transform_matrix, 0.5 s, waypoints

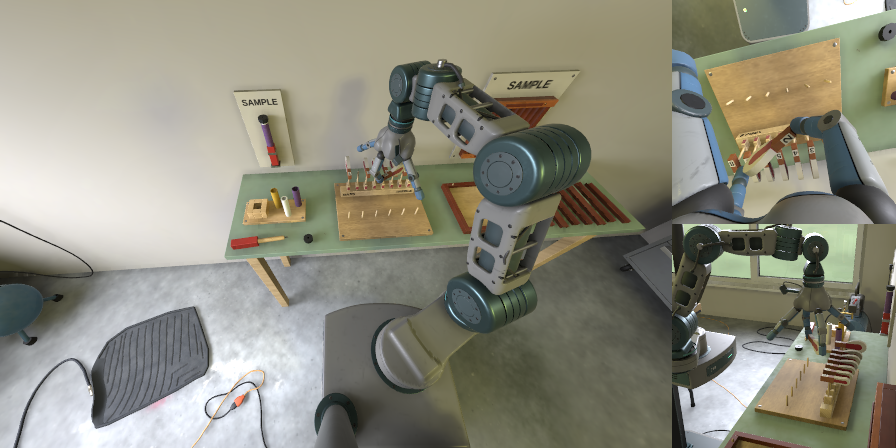R 524 4 165, 1 1 -100, 80 60 1, 160, tips 0 -126 136, 25 0 157, 0 127 135, -88 0 157. Base. Camera 12 163 645, 57 0 -82, -1 -100 0
matrix: -0.600 0.800 0.009 0.524 0.800 0.600 0.008 0.004 0.001 0.012 -1.000 0.165; gripper: 0.160; thumb: 0.000 -0.126 0.136; index: 0.025 0.000 0.157; middle: 0.000 0.127 0.135; ring: -0.088 0.000 0.157
base: 0.000 0.000 0.000

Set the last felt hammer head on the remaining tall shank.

matrix: -1.000 0.009 0.016 0.560 0.010 1.000 0.012 0.045 -0.016 0.012 -1.000 0.165; index: 0.014 0.000 0.153; ring: -0.079 0.000 0.160
